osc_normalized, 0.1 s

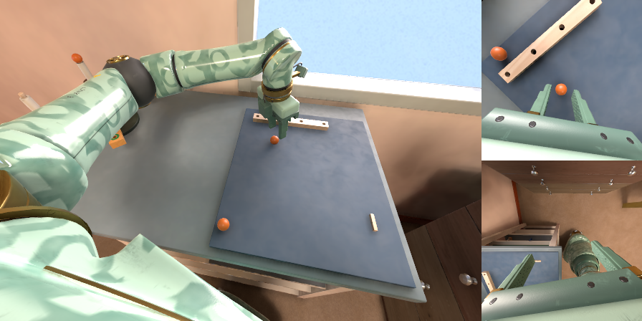R 390 -362 257, 0 0 -100, -84 -54 0, 110. L 574 150 61, 15 -10 -98, -53 -85 1, 40. Base. Head 30 52. Camera 171 38 433, 53 31 -79, 50 -87 0

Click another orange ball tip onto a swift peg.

[0.000, 0.000, 0.000, 0.000, 0.000, 0.000, -1.00, -0.010, 0.000, -0.052, 0.000, 0.000, 0.000, 0.27, 0.000, 0.000, 0.000, 0.000, 0.000]
